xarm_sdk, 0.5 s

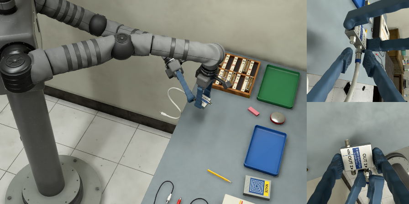R 718 -220 926, -3 3 -100, -72 -70 0, 54. L 674 -198 921, 26 -87 -41, -29 -48 83, 21. Camera 243 -1366 2241, 15 66 -74, 98 -21 2
right.set_servo_cartesian([717.9, -220.2, 925.6, 180.0, 2.3, -45.7])
right.set_gripper_position(367)
left.set_servo_cartesian([674.1, -198.0, 920.7, 116.6, -22.1, 5.8])
left.set_gripper_position(141)

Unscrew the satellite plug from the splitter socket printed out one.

right.set_servo_cartesian([717.9, -220.3, 925.9, 180.0, 2.4, -45.8])
right.set_gripper_position(299)
left.set_servo_cartesian([675.4, -194.9, 918.7, 195.0, -48.5, -59.1])
